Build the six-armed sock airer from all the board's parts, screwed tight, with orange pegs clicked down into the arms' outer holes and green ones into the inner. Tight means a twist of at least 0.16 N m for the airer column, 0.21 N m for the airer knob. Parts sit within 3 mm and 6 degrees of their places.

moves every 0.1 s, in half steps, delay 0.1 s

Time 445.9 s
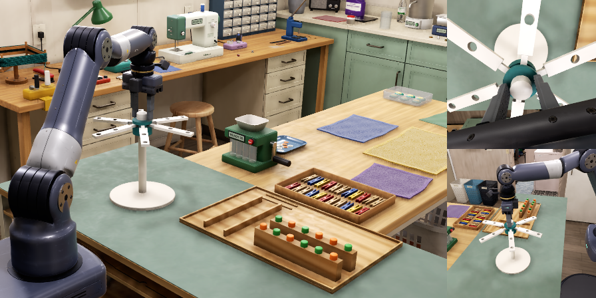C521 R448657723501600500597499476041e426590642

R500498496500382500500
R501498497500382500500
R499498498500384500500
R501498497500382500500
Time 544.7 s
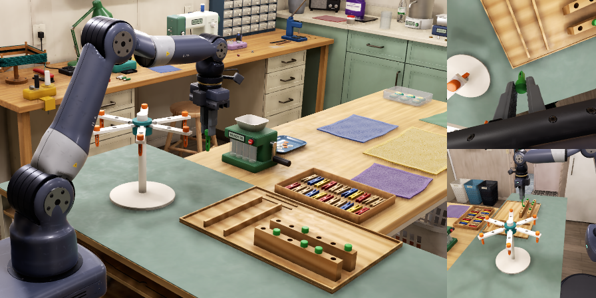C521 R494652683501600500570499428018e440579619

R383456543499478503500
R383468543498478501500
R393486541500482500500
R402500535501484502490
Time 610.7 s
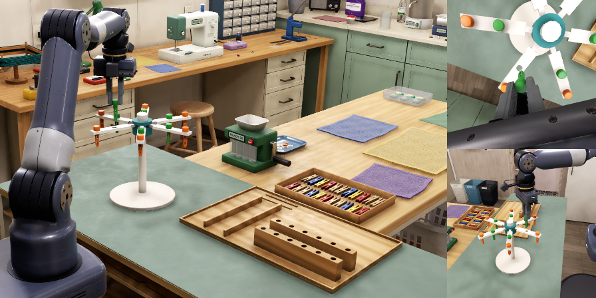C521 R430644709500600500600500499017e417578626

hold
hold
hold
hold
hold
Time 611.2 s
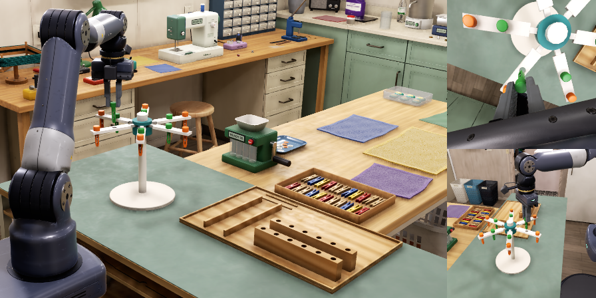C521 R429645710500600500600500500017e417578627

R503498496
R505498496
hold
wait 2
R500506496498500501500
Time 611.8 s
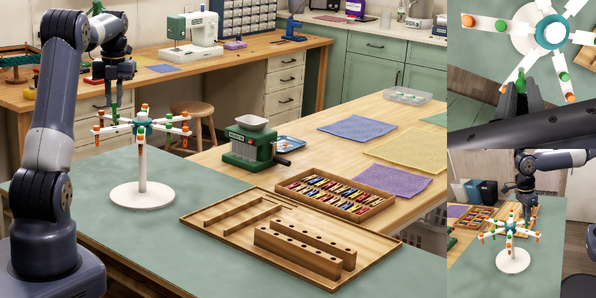C521 R429645710500600500600500500017e417578626

R500514496
R500518496
R500518496
R501522497
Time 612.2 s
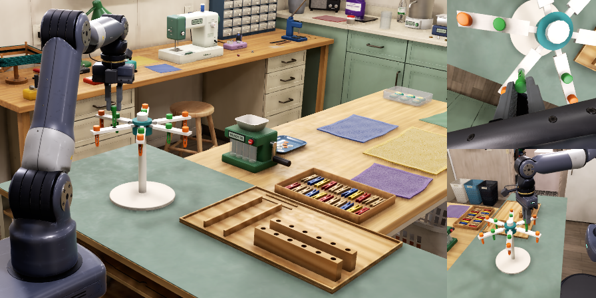C521 R429649709500600499600500500017e417578627

R501528497
R501532497
R501530497
R500530496
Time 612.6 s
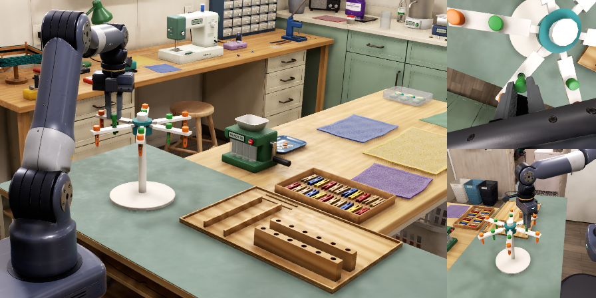C521 R429655709500600499600500500017e417579628

R501528497
R501526497
R501526497
R501524497
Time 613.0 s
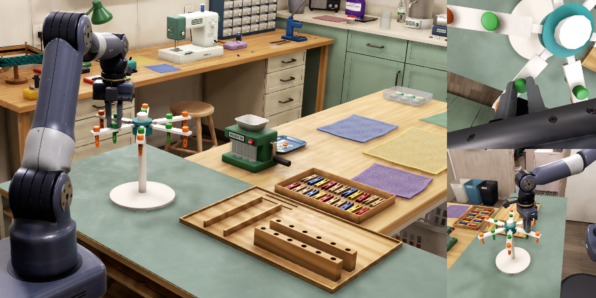C521 R429661709500600499600500500017e417579629

R501532497
R501532497
R503528496
R503510496
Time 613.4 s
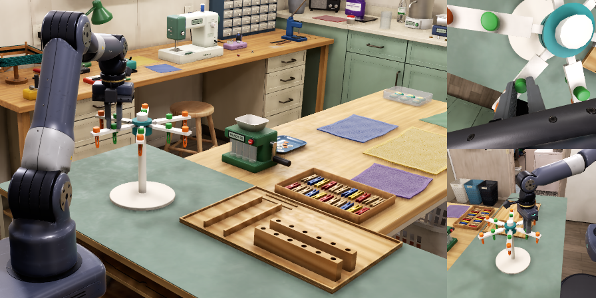C521 R429661709501600501600499500018e417579629

R501492497
R501488497
hold
hold
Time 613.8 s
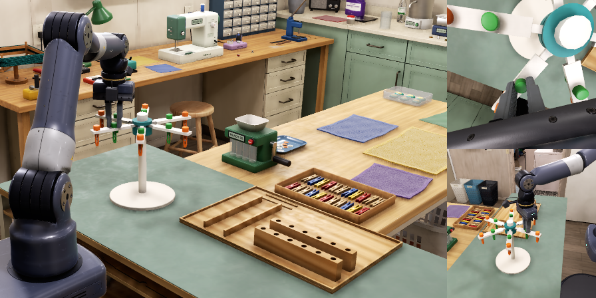C521 R429661709499600499600501500018e417580629

hold
R500498496500500500500
hold
hold
hold
R501498497
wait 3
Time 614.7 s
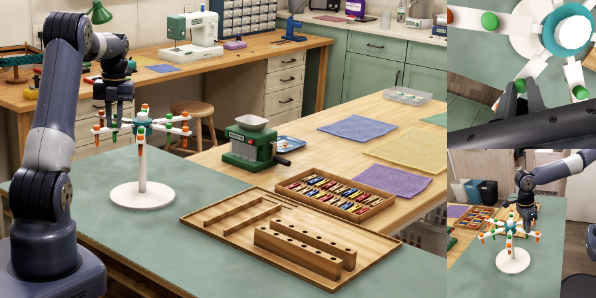C521 R429661709499600499600501500017e417580629

R500498496500500500513
hold
hold
hold
R501494497
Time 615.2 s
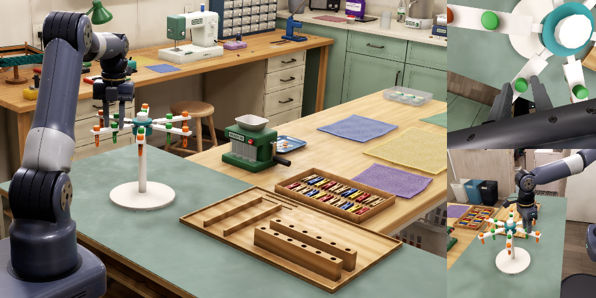C521 R429661709500600499600500500030e417579629

R501478497
R499460494500500500530
R495452476
R491450453
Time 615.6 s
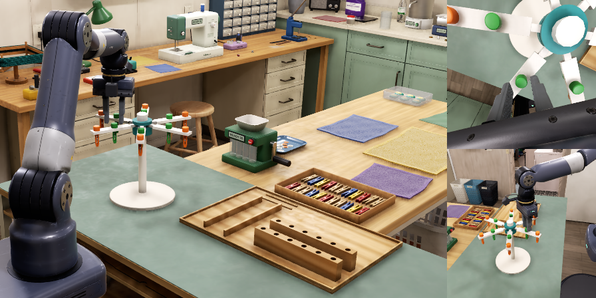C521 R429656709500600499600500500030e417579628

R487444424
R484440404
R480440397
R480440401
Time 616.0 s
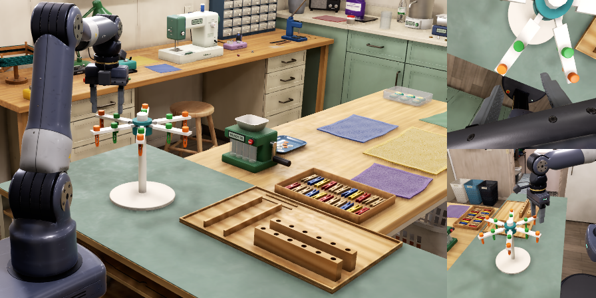C521 R426645695500600499600500500060e415572613

R484448415
R489458430
R492472451
R495484469
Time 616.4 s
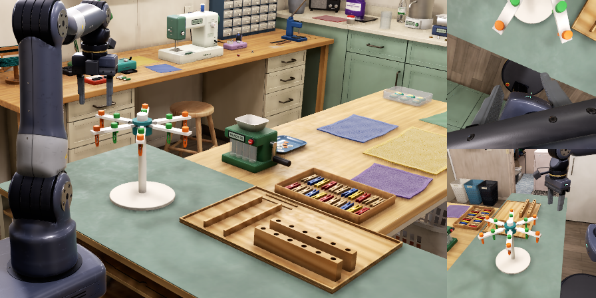C521 R422634676500600499600500500060e412567594

R498492486
hold
hold
hold
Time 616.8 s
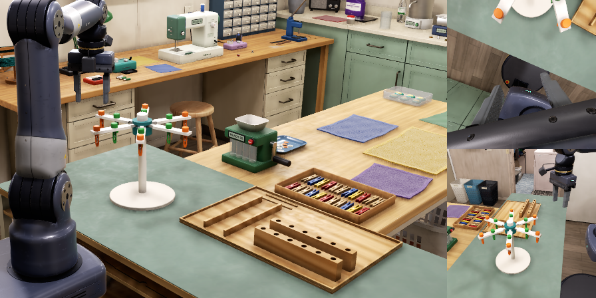C521 R421632672500600499600500500060e411567590

hold
hold
hold
hold
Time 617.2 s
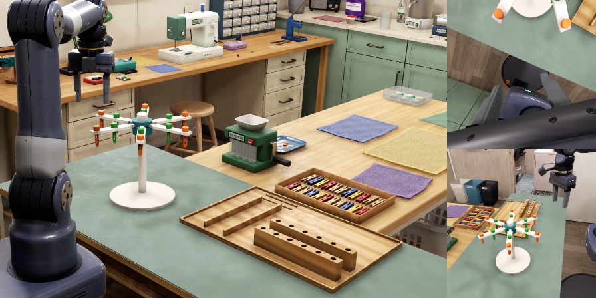C521 R421632672500600499600500500060e411567590

hold
hold
hold
hold
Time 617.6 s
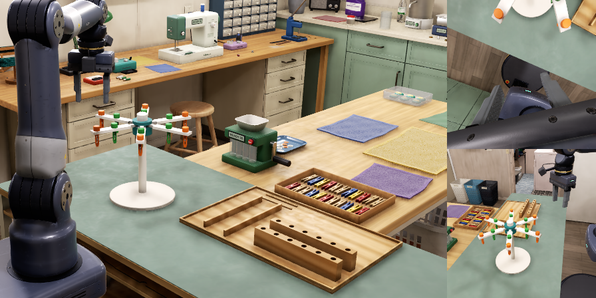C521 R421632672500600499600500500060e411567590

done
